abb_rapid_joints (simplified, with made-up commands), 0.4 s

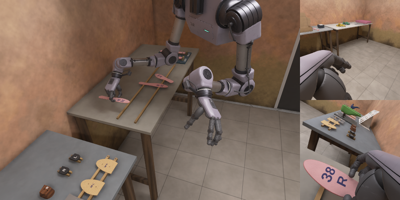R joints 9 8 93 37 -70 -35, 516 -224 872, 1 15 -99, 81 57 9, 21, tips 15 22 108, 23 71 109, 5 44 67, -12 41 60, -27 39 54. L joints -18 -3 133 -51 -88 105, 329 399 1053, 58 21 -79, 27 -96 -5, 96, tips 15 12 123, 26 -105 124, 5 -106 125, -16 -106 122, -40 -102 103. Torso joints 639. Base. Camera 657 873 1628, -25 -77 -58, -93 37 -9
T_ROB_R: MoveAbsJ [8.9,7.6,93.0,37.0,-70.2,-35.0], v10, fine, tool0;
T_ROB_R: g_MoveTo 20.7;
T_ROB_R: Set_thumb [15.5,21.5,108.2];
T_ROB_R: Set_index [23.1,70.8,109.0];
T_ROB_R: Set_middle [5.0,43.8,67.3];
T_ROB_R: Set_ring [-11.5,41.0,60.0];
T_ROB_R: Set_little [-27.4,38.9,54.2];
T_ROB_L: MoveAbsJ [-17.9,-3.4,133.5,-50.6,-87.7,105.2], v10, fine, tool0;
T_ROB_L: g_MoveTo 96.0;
T_ROB_L: Set_thumb [15.0,12.0,123.1];
T_ROB_L: Set_index [25.9,-105.4,124.4];
T_ROB_L: Set_middle [5.0,-106.2,125.3];
T_ROB_L: Set_ring [-16.1,-106.4,121.7];
T_ROB_L: Set_little [-39.7,-102.0,103.2];
Set_torso [639.1];
Set_base [0.0,0.0,0.0];

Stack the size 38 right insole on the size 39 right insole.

T_ROB_R: MoveAbsJ [-1.5,12.9,103.7,34.5,-55.5,-20.0], v150, fine, tool0;
T_ROB_R: g_MoveTo 17.9;
T_ROB_R: Set_thumb [16.3,23.7,107.4];
T_ROB_R: Set_index [23.2,68.4,108.2];
T_ROB_R: Set_middle [5.0,43.8,67.2];
T_ROB_R: Set_ring [-11.4,41.0,59.9];
T_ROB_R: Set_little [-27.2,39.0,54.1];
T_ROB_L: MoveAbsJ [-18.0,-3.5,133.5,-50.7,-87.6,105.2], v10, fine, tool0;
Set_base [-0.2,0.0,0.0];
